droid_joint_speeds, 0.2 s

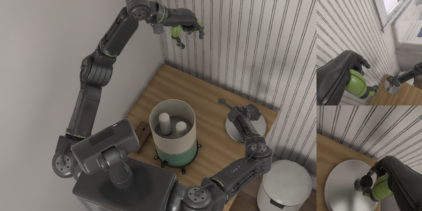R joints 67 30 -101 60 40 -49 84, 629 -260 72, 0 1 -100, 91 -41 0, 16, tips 15 26 124, 16 69 125, 7 45 62, -10 43 56, -22 42 50. L joints 117 1 -42 52 84 -95 17, 481 -66 748, -5 -27 -96, -68 71 -17, 33, tips 15 -14 124, 15 -80 126, 6 -43 74, -10 -40 66, -21 -39 60. Torso joints 468. Base. Camera -293 -366 1771, 44 26 -86, 36 -93 -10

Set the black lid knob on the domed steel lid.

[-0.04, -0.03, 0.00, -0.08, -0.01, 0.05, -0.01, 0.99, 0.000, 0.000, 0.000, 0.000, 0.000, 0.000, 0.000, 0.000, 0.000, 0.000, 0.000, 0.000, 0.000, 0.000, 0.000, 0.00, 0.00, 0.00, 0.00, 0.00, 0.00, 0.00, 0.66, 0.000, 0.000, 0.000, 0.000, 0.000, 0.000, 0.000, 0.000, 0.000, 0.000, 0.000, 0.000, 0.000, 0.000, 0.000, 0.000, 0.000, 0.000, 0.00]
